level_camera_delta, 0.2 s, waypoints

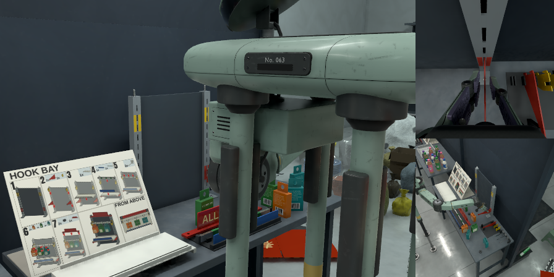R 34 454 1643, -36 85 39, 74 0 68, 20. Base. Camera 575, 0 19 98, 100 0 0

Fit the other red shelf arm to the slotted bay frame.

R513469486501496499500 B500500500
